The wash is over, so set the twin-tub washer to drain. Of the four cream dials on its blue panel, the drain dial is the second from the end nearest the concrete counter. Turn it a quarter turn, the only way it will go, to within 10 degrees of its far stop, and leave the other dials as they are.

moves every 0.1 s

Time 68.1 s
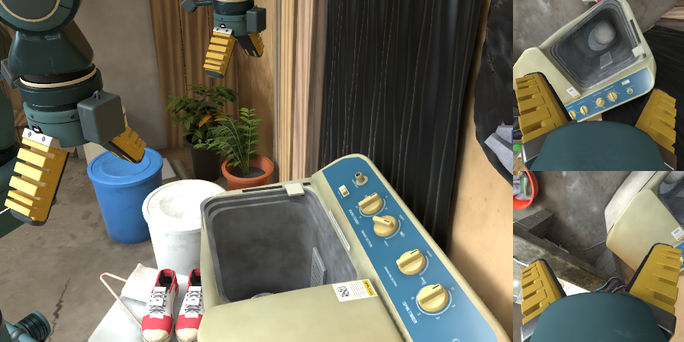C532 R454568352500600500553500585087e378485341 L489577462500600500553500585087e418482469

hold
L503502497500499499497
L507505492500498498492
L513508485499496497500
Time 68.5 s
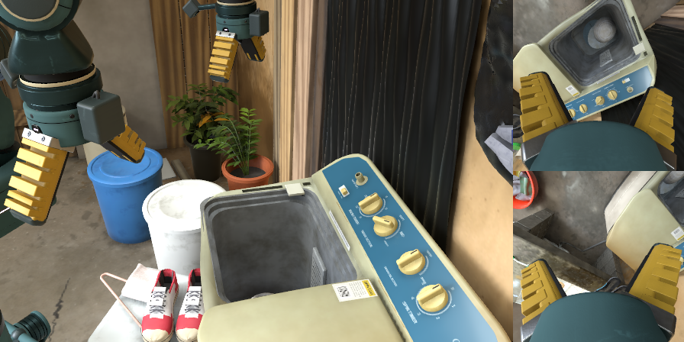C532 R454568352500600500553500585087e378485341 L491578460502600500551499586080e419482468

L519511479499494496487
L525516473499492494500
L530519468499490492490
L532521465498490492500
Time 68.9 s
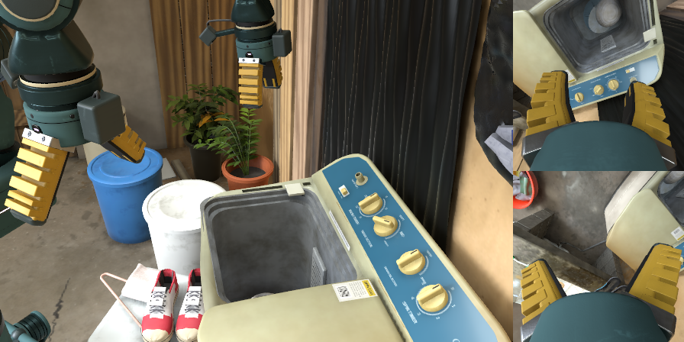C532 R454568352500600500553500585087e378485341 L502585448511599499539497592063e429486465

L533522464498490492491
L534523464498489491500
L535524465498489491490
L534524466498489491500
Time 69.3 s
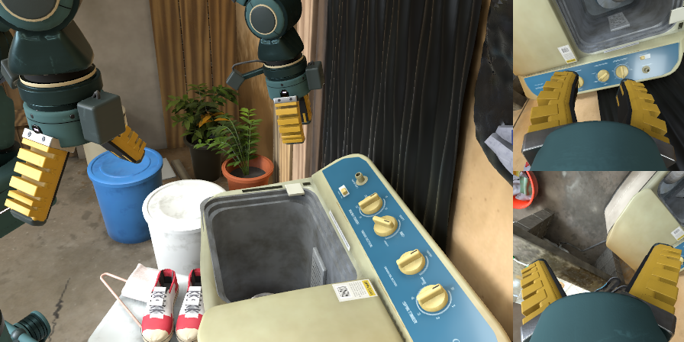C532 R454568352500600500553500585087e378485341 L515594434521598499526496597047e442494456

L535525467498489491490
L535526468499489491500
L535528469499489491496
L535529470498489491500
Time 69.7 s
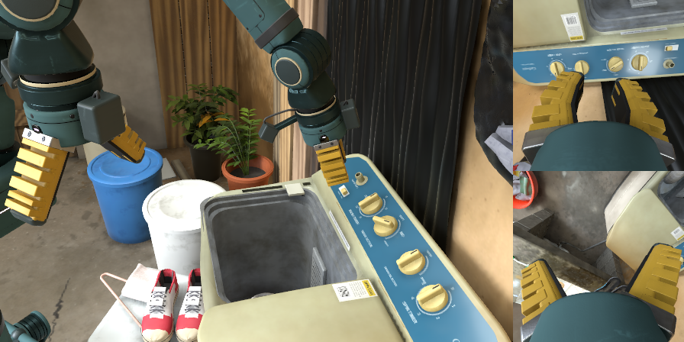C532 R454568352500600500553500585087e378485341 L532607419535594502507496600036e453505441

L534530473498489491500
L534532477499490491500
L534534479499490491500
L531533484499490492500
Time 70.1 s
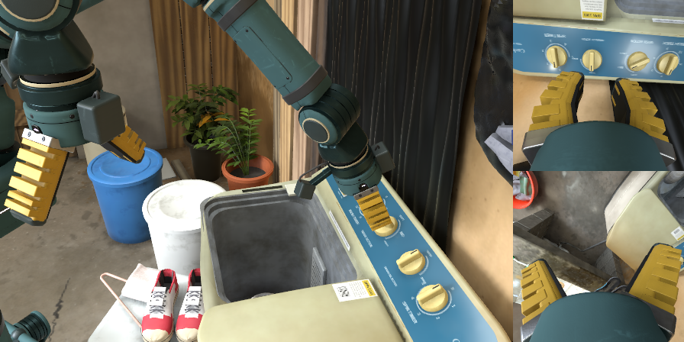C532 R454568352500600500553500585087e378485341 L546622409545589506491498600036e462521425

L527530490499491493500
L520524495499493494500
L514518499499496495500
L508511501500498497500
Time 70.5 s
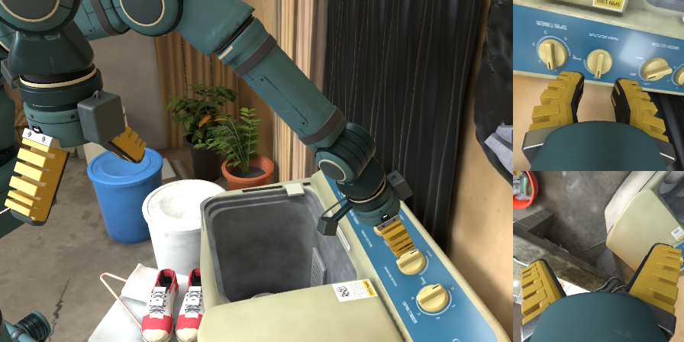C532 R454568352500600500553500585087e378485341 L554631407551586509482500598036e466535417

L503505502500499498500
hold
hold
hold
L501501500
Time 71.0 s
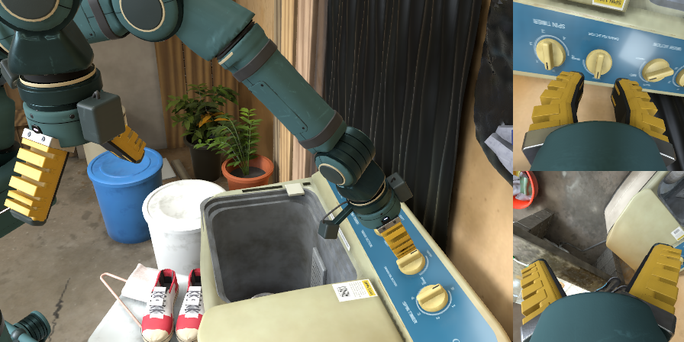C532 R454568352500600500553500585087e378485341 L555632407552585509482501598036e466536416

L505507501
L508515502
L511520502
L512521501
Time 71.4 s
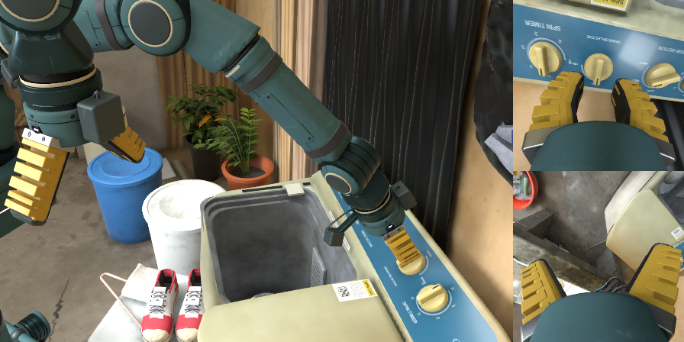C532 R454568352500600500553500585087e378485341 L558637408551585509482500598036e468543417

L510518502
L508514502
L506509500
L504506501
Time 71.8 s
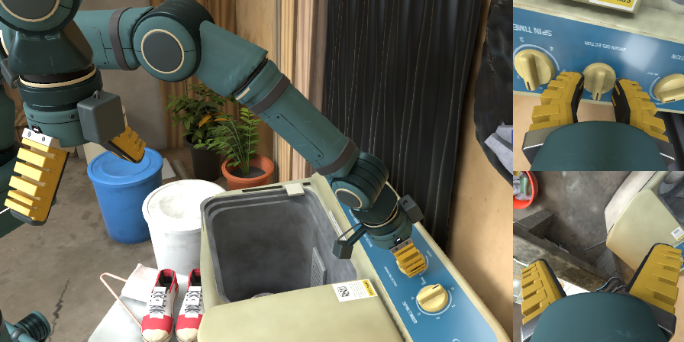C532 R454568352500600500553500585087e378485341 L561644408551585509482500598036e470552419

L502503500
hold
hold
L500500500500500500464
hold
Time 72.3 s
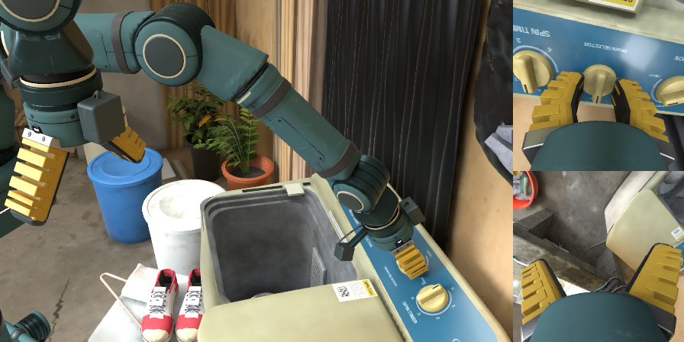C532 R454568352500600500553500585087e378485341 L562644408552585509482500598036e470553419

hold
hold
hold
hold
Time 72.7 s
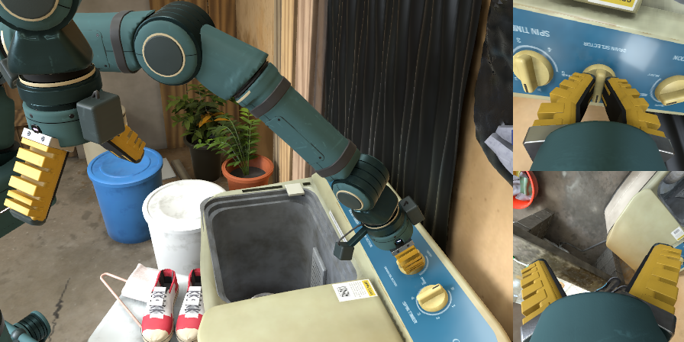C532 R454568352500600500553500585087e378485341 L562644408552585509482500598009e470553419

L501501499501502500500
L501501499505508501500
L501501499510517502500
L501501499517528503500
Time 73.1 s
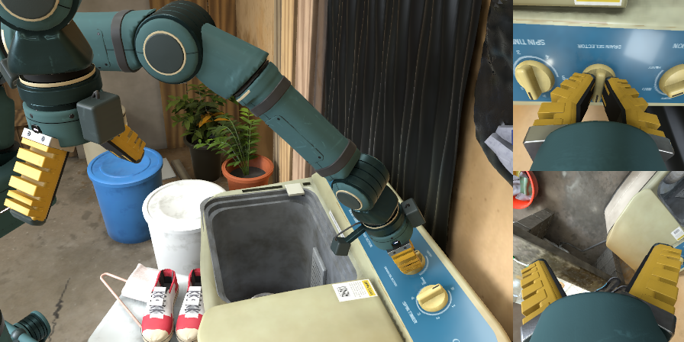C532 R454568352500600500553500585087e378485341 L562644408552585509499490599008e470553420

L501501499522536504500
L501501499525542505500
L501501499526543505500
L501501499525542505500
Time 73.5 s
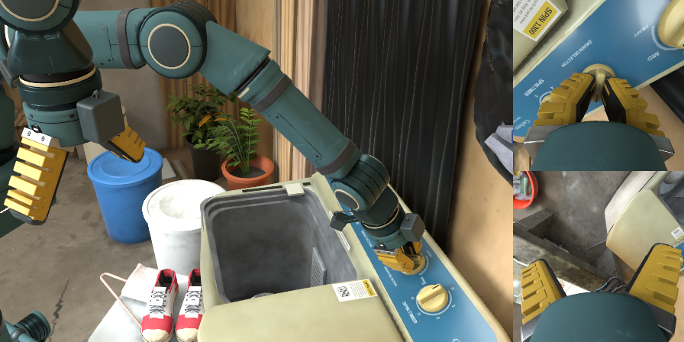C532 R454568352500600500553500585087e378485341 L562644409552585510556458572008e471553423

L501501499524540505500
L501501499521534504500
L501501499517529503500
L501502499512520502500
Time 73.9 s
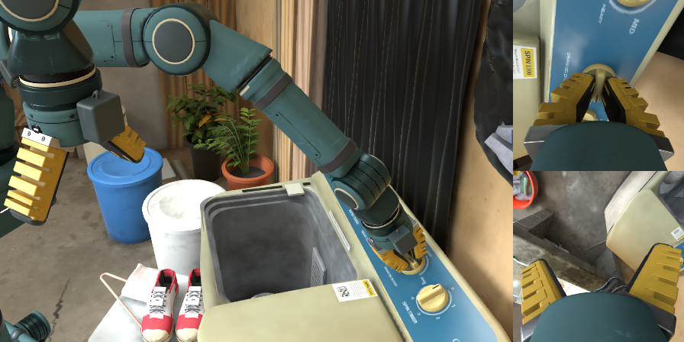C532 R454568352500600500553500585087e378485341 L562644409551585510582448525008e472553426

L501502499508513501500
L501501498504507501500
hold
hold
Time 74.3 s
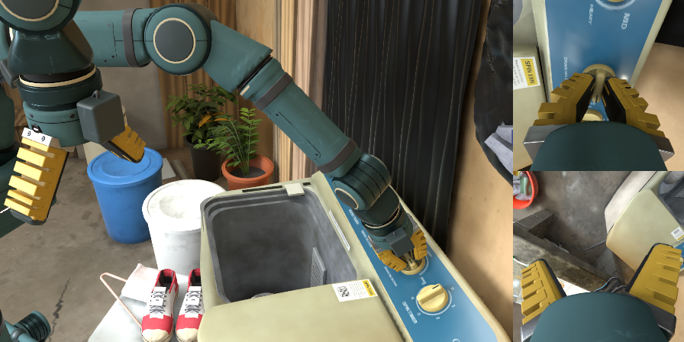C532 R454568352500600500553500585087e378485341 L562644409551585510584448516008e472554427

L500500500
hold
hold
hold
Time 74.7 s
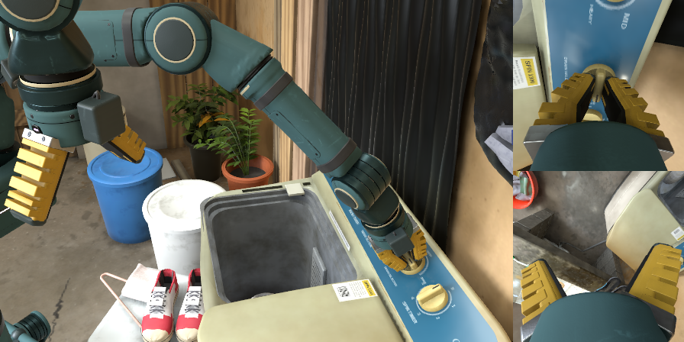C532 R454568352500600500553500585087e378485341 L562644409551585510584448515008e472553427

L501501500500500500528
hold
hold
hold
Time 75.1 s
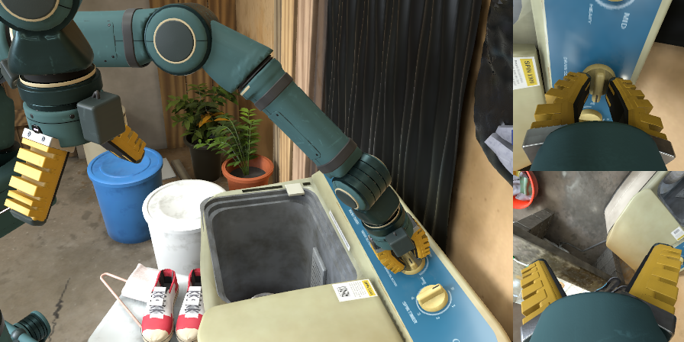C532 R454568352500600500553500585087e378485341 L562644409551585510584448515032e472554427

L500500500
hold
hold
L496494498
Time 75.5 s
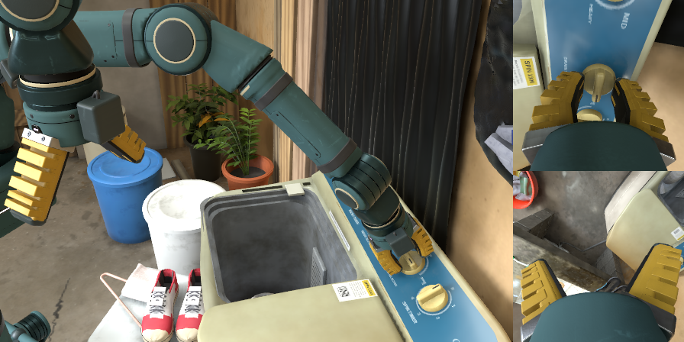C532 R454568352500600500553500585087e378485341 L562644409551585510584448515036e472553427

L490485497500500500520
L484474496
L480466496500500500540
L479465496500500500540
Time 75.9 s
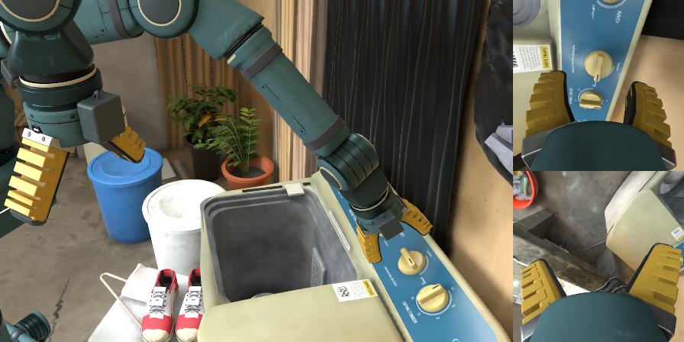C532 R454568352500600500553500585087e378485341 L556634407551585509584448515065e469539425

L479467497500500500521
L483474498
L488480498
L494489499
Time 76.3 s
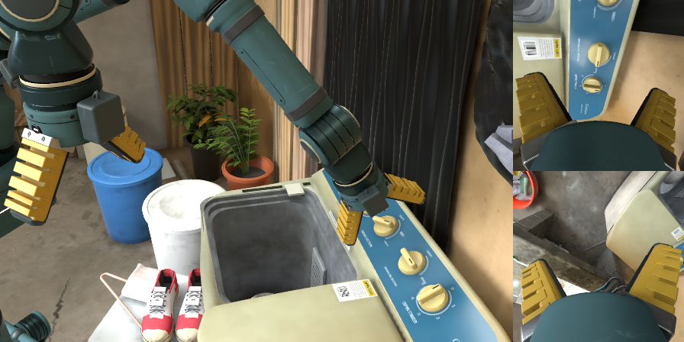C532 R454568352500600500553500585087e378485341 L548621406552585509584447515087e464525424

hold
hold
hold
hold
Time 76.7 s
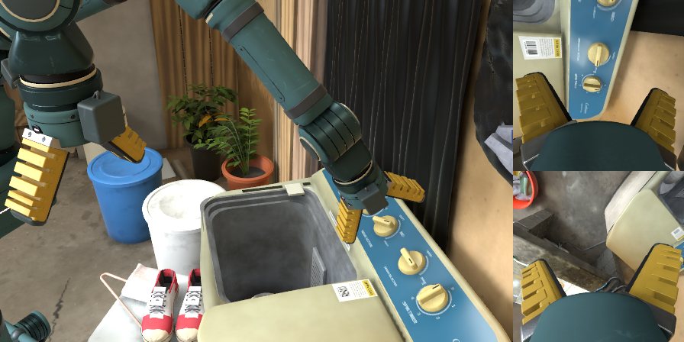C532 R454568352500600500553500585087e378485341 L548621406552585509584448515087e463524424

hold
hold
hold
hold
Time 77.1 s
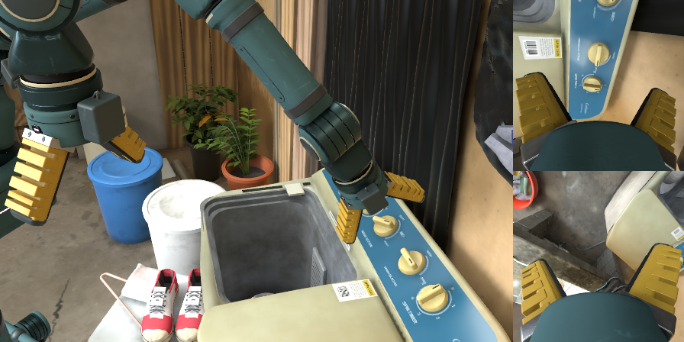C532 R454568352500600500553500585087e378485341 L548621406551585509584448515087e463524424

hold
hold
hold
hold
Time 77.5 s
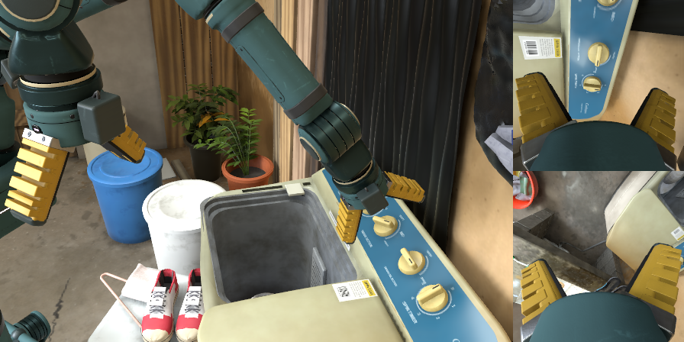C532 R454568352500600500553500585087e378485341 L548621406551585509584448515087e463524424

hold
hold
hold
hold
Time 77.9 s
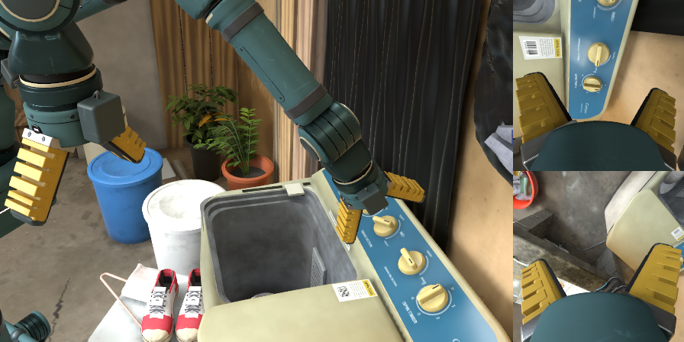C532 R454568352500600500553500585087e378485341 L548621406551585509584448515087e463524424

done
